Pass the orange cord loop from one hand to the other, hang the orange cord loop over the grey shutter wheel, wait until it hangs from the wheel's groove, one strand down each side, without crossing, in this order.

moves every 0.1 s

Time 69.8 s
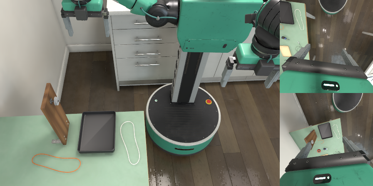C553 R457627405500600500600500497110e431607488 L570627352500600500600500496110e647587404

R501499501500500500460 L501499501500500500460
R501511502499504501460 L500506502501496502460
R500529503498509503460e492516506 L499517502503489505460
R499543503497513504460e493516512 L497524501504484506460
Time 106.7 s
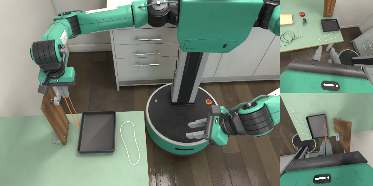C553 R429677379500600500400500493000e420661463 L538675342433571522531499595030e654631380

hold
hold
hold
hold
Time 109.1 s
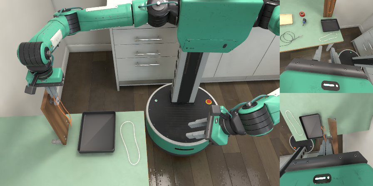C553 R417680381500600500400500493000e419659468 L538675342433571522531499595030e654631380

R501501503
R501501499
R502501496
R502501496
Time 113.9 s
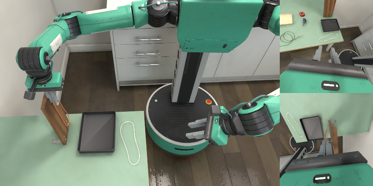C553 R417681377500600500400500493000e420661463 L538675342433571522531499595030e654631380

R501500509
R501500508
R502499505500500499500
hold
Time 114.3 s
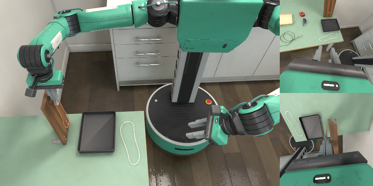C553 R417681380500600500400500493000e419660466 L538675342433571522531499595030e654631380

hold
hold
hold
hold
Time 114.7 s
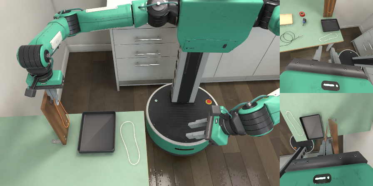C553 R417681380501600500400501493000e419660466 L538675342433571522531499595030e654631380

hold
hold
hold
hold
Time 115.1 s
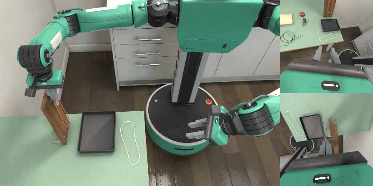C553 R417681380500600500400500493000e419660466 L538675342433571522531499595030e654631380

hold
hold
hold
hold
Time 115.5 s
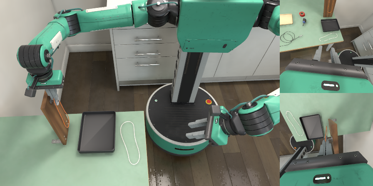C553 R417681380500600500400500493000e419660466 L538675342433571522531499595030e654631380

hold
hold
hold
hold
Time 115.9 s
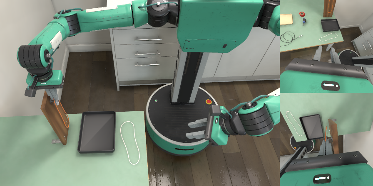C553 R417681380500600500400500493000e419660466 L538675342433571522531499595030e654631380

hold
hold
hold
hold
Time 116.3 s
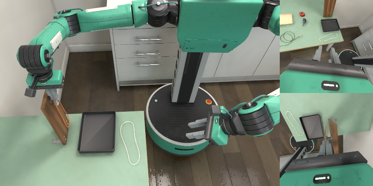C553 R417681380500600500400500493000e419660466 L538675342433571522531499595030e654631380

hold
hold
hold
hold
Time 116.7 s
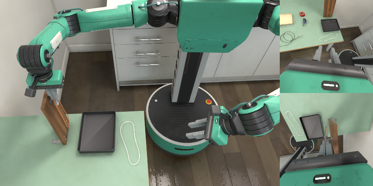C553 R417681380500600500400500493000e419660466 L538675342433571522531499595030e654631380

hold
hold
hold
hold
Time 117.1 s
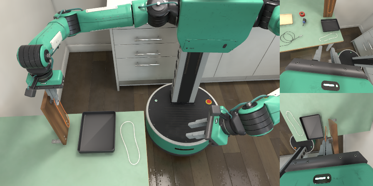C553 R417681380500600500400500493000e419660466 L538675342433571522531499595030e654631380

hold
hold
hold
hold
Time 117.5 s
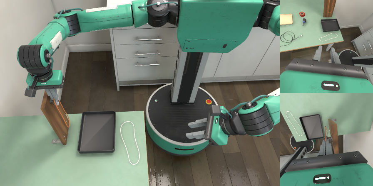C553 R417681380500600500400500493000e419660466 L538675342433571522531499595030e654631380

hold
R501499502500500500513
hold
hold
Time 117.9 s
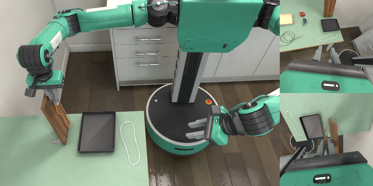C553 R417681380501600500400501493013e419660466 L538675342433571522531499595030e654631380

hold
R501498501
R502490501
R503482501
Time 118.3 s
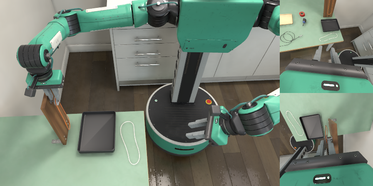C553 R417680380501600500400501493013e419660466 L538675342433571522531499595030e654631380

R505477501500500501540e501494491 Le497503499
R513477501500500501540e500486494 Le497503499
R521477502500500500540e500482497 Le497503499
R528478503500500500529e501482497 Le497503499
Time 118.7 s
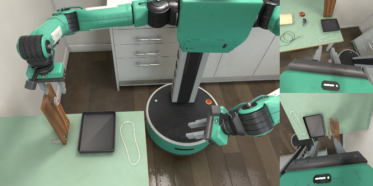C553 R422671380500600500400500493060e419655464 L538675342433571522531499595030e654632380

R536479503e501483496 Le497503499
R543480503e502485494
R547481503e503484491
R543483503e503485490
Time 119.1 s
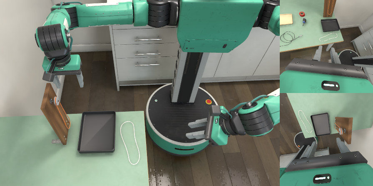C553 R439664381500600500400500494070e420648463 L538675342433571522531499595030e654632380

R526489503e502491493
R510496502
hold
hold
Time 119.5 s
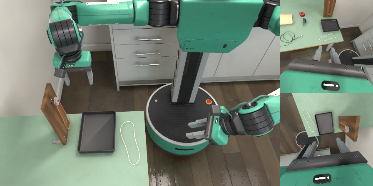C553 R445662382500600500400500494070e420646461 L538675342433571522531499595030e654632380

hold
hold
hold
hold
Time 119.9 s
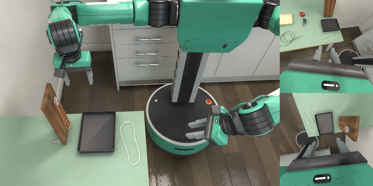C553 R445661382500600501400500494070e420646461 L538675342433571522531499595030e654632380

hold
hold
hold
hold
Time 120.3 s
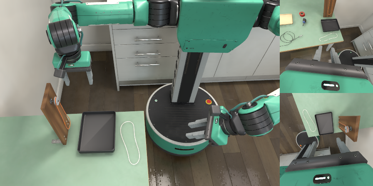C553 R445661382500600500400500494070e420646461 L538675342433571522531499595030e654632380

hold
hold
hold
hold
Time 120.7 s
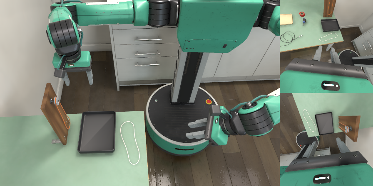C553 R445661382500600500400500494070e420646461 L538675342433571522531499595030e654632380

hold
hold
hold
hold
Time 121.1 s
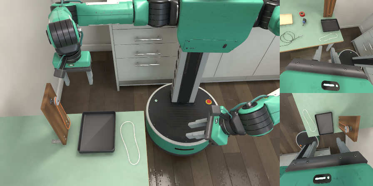C553 R445661382500600500400500494070e420646461 L538675342433571522531499595030e654632380

hold
hold
hold
hold
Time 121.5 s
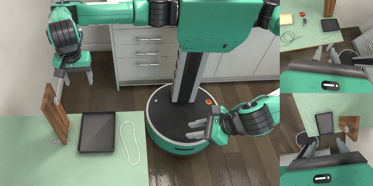C553 R445661382500600500400500494070e420646461 L538675342433571522531499595030e654632380

hold
hold
hold
hold
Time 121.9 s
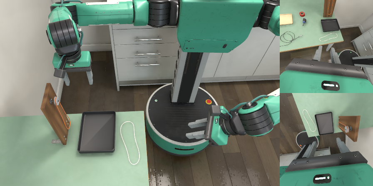C553 R445661382500600500400500494070e420646461 L538675342433571522531499595030e654632380

hold
hold
hold
hold
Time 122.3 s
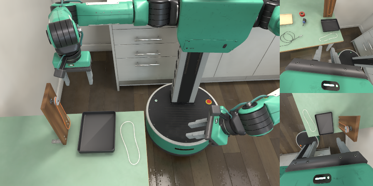C553 R445661382500600500400500494070e420646461 L538675342433571522531499595030e654632380

hold
hold
hold
hold
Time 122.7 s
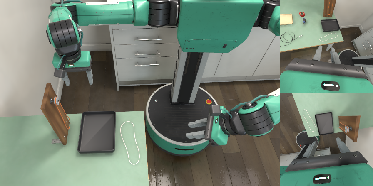C553 R445661382500600500400500494070e420646461 L538675342433571522531499595030e654632380

done
